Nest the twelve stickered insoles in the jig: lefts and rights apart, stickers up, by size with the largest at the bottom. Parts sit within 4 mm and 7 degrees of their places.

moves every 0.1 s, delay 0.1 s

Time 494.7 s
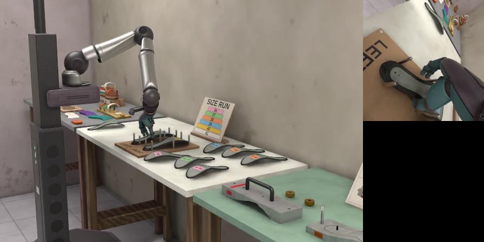C512 R460633826523596514448500585059t515510625i524583626m506583626r490541563l478540557e453516852

Rr500500502l501500501
Rl501500501
R499500500r500499501
hold
Rl500499501
R499500500
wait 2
R499495500
R499490500
R499478500
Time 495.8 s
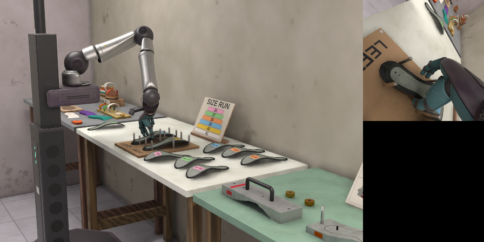C512 R460633826523596514448500585058t515510625i524583626m506583626r490540566l478539560e453516852

R499469499
R499462499
R499462500
R499468500
R499476500
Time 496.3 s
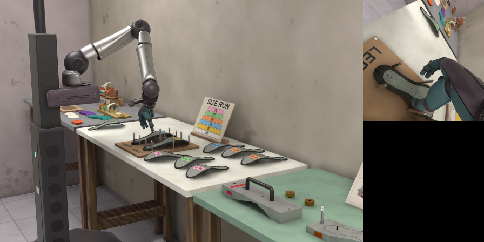C512 R460623826524596514448501585058t515510625i524583626m506583626r490540566l478539560e449507853

hold
hold
hold
hold
hold
B500498500
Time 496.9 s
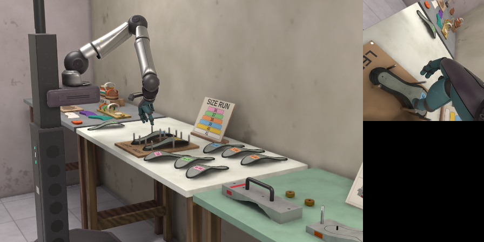C512 R459617826523596514448500585058t515510625i524583626m506583626r490540566l478539560e446503854

B502492500
R500499499 B504484500
B506474500
B507465499
B509457499
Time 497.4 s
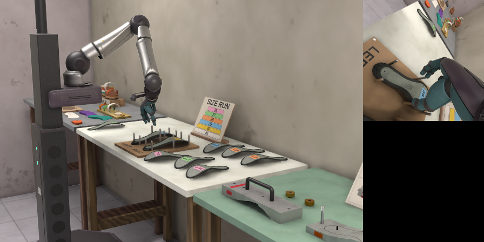C512 R463617822524596513448501585058t515510625i524583626m506583626r490540566l478539560e450503850

B510450499
B512444500
B513438500
B514434499
B514431499
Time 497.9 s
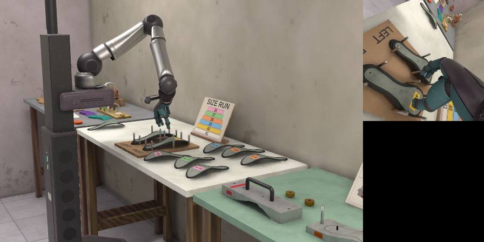C512 R482617802524596514448501586058t515510625i524583626m506583626r490540566l478539560e468503830

B515429499
B516428500
B516428499
B515429499
B514431499
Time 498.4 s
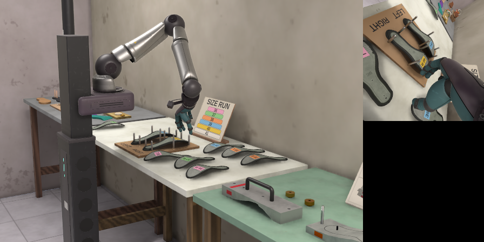C512 R508617774523596514448500586058t515510625i524583626m506583626r490540566l478539560e494503802

B513435500
B513440499
B512446499
B510452499
B508459500
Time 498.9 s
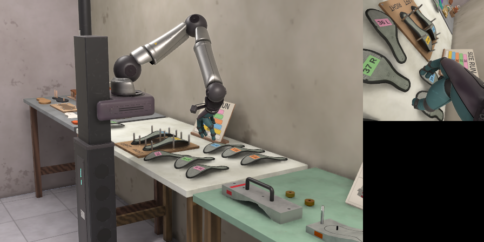C512 R530617749523596514449500586058t515510625i524583626m506583626r490540566l478539560e517503777

B507467500
B505476500
B503485500
hold
hold
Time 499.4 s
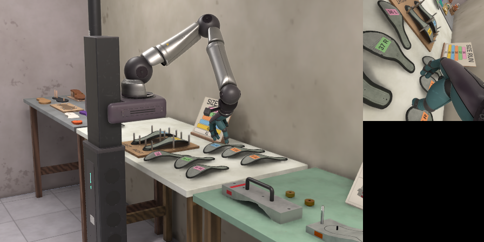C512 R541617737523596514449500586058t515510625i524583626m506583626r490540566l478539560e527503765

hold
R501495507499500499500 B500499500
R503492516498501497500
R507493535497501494500
R509497553497501491500
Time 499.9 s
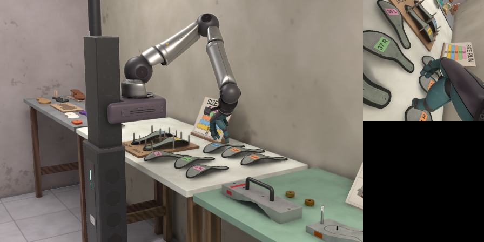C512 R542616738524596513449501586058t515510625i524583626m506583626r490540566l478539560e526501766

R511503567498501490500
R513508573500500492500
R515512574502499496500
R516515574502499502500
R517517573500499510500
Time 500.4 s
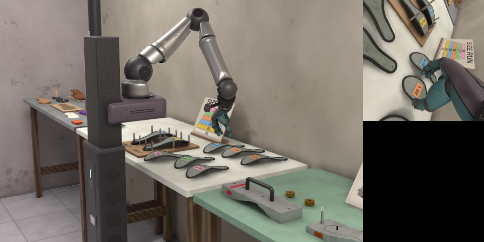C512 R547617762534593510450509586058t515510625i524583626m506583626r490540566l478539560e516496779

R518518570497499516500e494525533
R517518564494499521500
R515518557492499523500
R513517549490500524500
R512517543489500524500
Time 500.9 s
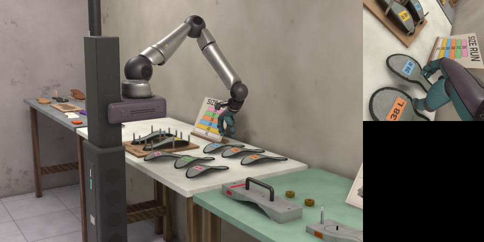C512 R553624788515599507448502585058t515510625i524583626m506583626r490540566l478539560e514505790

R512518538488500523500
R510519533488500522500
R507518525490500517500
R504516517493501512500
hold
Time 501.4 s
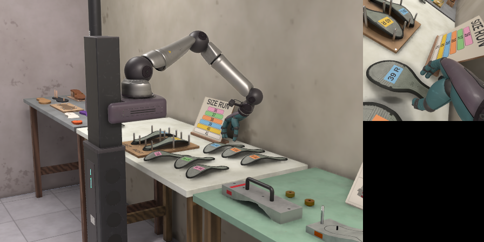C512 R556631802485598492447499585058t515510625i524583626m506583626r490540566l478539560e518522796

hold
R500502500
R500501499500500500500
R500500499
hold
